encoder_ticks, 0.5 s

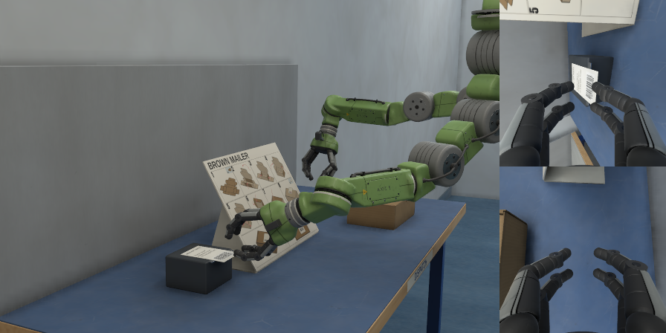R joints 5 35 35 23 61 -110 30, 674 -143 962, 8 42 -90, 100 1 9, 33, tips 19 -24 147, 18 25 146, -18 24 146, -18 -24 147. L joints 60 19 27 43 78 -75 -53, 551 637 954, 87 0 -50, -50 -1 -87, 25, tips 18 21 147, 18 -21 146, -18 -21 146, -18 21 147. Torso joints 785. Base. Camera -85 1804 1350, 46 -87 -17, -89 -46 0
2106,2451,2442,2311,2741,795,2387,33,19,-24,147,18,25,146,-18,24,146,-18,-24,147,2733,2267,2352,2539,2934,1191,1440,25,18,21,147,18,-21,146,-18,-21,146,-18,21,147,785,0,0,2048

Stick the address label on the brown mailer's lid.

2106,2451,2441,2311,2741,796,2387,34,19,-25,147,18,25,146,-18,25,147,-18,-25,147,2735,2297,2296,2504,2950,1231,1365,25,18,20,147,18,-20,146,-18,-21,146,-18,21,147,785,0,0,2048
